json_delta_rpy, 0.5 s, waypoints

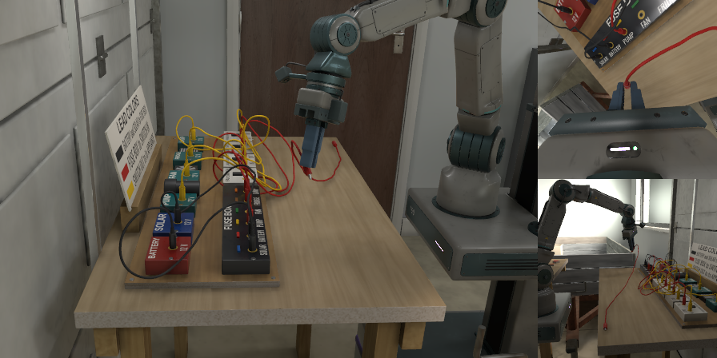R 524 320 951, 19 25 -95, -51 -80 -31, 11. Base. Camera 672 1223 1266, -8 -93 -36, -100 7 3

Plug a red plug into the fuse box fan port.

{"arm": {"position": {"x": 77.1, "y": -52.4, "z": -9.7}, "rotation": {"roll": -19.9, "pitch": -14.6, "yaw": 20.0}, "grip": 0.00}}
